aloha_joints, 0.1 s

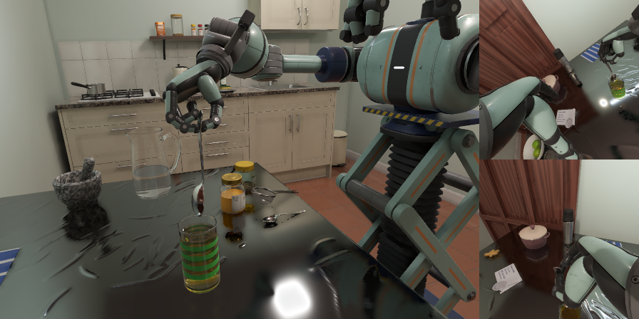R joints 92 1 -79 62 -111 55 -109, 673 177 295, -5 56 -83, 100 9 -1, 0, tips 18 38 106, 19 52 108, 6 45 62, -10 43 56. L joints 101 68 -59 106 82 -99 34, 501 376 426, 0 1 -100, -100 0 0, 96, tips 15 12 123, 21 -106 124, 4 -106 125, -13 -107 122. Torso joints 342. Camera 749 623 400, -29 -91 -31, -95 31 -3
[1.764, 1.194, -1.028, 1.843, 1.435, -1.722, 0.591, 1.00, 0.015, 0.012, 0.123, 0.021, -0.106, 0.124, 0.004, -0.106, 0.125, -0.013, -0.107, 0.122, 1.608, 0.025, -1.379, 1.081, -1.934, 0.957, -1.904, 0.00, 0.018, 0.038, 0.106, 0.019, 0.052, 0.108, 0.006, 0.045, 0.062, -0.010, 0.043, 0.056, 0.342]

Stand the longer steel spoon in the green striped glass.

[1.764, 1.194, -1.028, 1.843, 1.435, -1.722, 0.591, 1.00, 0.015, 0.012, 0.123, 0.021, -0.106, 0.124, 0.004, -0.106, 0.125, -0.013, -0.107, 0.122, 1.604, 0.027, -1.379, 1.080, -1.936, 0.953, -1.906, 0.00, 0.019, 0.046, 0.102, 0.021, 0.045, 0.104, 0.006, 0.045, 0.063, -0.010, 0.044, 0.056, 0.342]
